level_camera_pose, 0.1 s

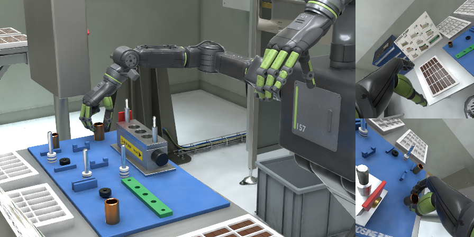R -247 569 1621, 0 100 1, -89 1 -45, 25, tips 16 26 124, 23 65 125, 7 67 125, -9 41 57, -21 39 52. L 196 282 1005, 0 100 0, 87 0 49, 96, tips 15 12 123, 21 -106 124, 4 -106 125, -13 -107 122, -28 -104 102. Base. Camera 625, 0 32 95, 100 1 0
R438642655500600501411501455025t500500500i500500500m500500500r500500500l500500500 L549570501500600500587500549096t500500500i500500500m500500500r500500500l500500500 B500500500

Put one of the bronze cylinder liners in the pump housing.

R440635654500600501412501453010t501509498i499496499m500495498r499501499l500501499
